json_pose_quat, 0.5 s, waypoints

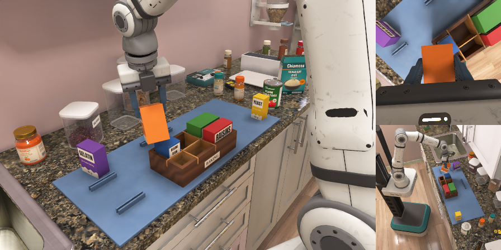R 515 145 209, 14 -9 -99, -10 -99 7, 55. Camera -93 297 503, 81 -33 -48, -39 -92 -2
{"arm": {"position": [0.515, 0.145, 0.209], "rotation": [0.041, 0.996, -0.048, 0.070], "gripper": 0.055}}

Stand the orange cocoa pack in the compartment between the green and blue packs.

{"arm": {"position": [0.536, 0.085, 0.233], "rotation": [0.112, 0.920, -0.348, 0.143], "gripper": 0.053}}
